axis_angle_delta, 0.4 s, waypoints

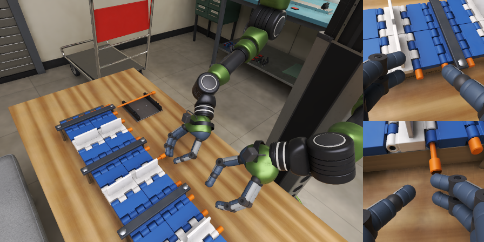R 557 28 43, 74 20 -64, 26 -97 0, 17, tips 0 -18 145, 12 16 146, -12 17 147. L 534 220 126, 77 -3 -64, -4 -100 0, 40, tips 0 29 146, 12 -28 146, -12 -28 147. Base. Camera 742 414 581, -34 -65 -68, -91 40 7

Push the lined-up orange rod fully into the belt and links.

right position: 3.1 0.8 0.0; rotation: -0.15 0.44 0.89 0.3; gripper: 2.0; thumb: 0.0 0.0 0.0; index: 0.0 0.6 0.3; middle: 0.0 0.0 0.0
left position: 0.1 0.0 -0.1; rotation: 0.06 0.97 -0.23 0.1; gripper: 4.0; thumb: 0.0 0.0 0.0; index: 0.0 0.0 0.0; middle: 0.0 0.0 0.0
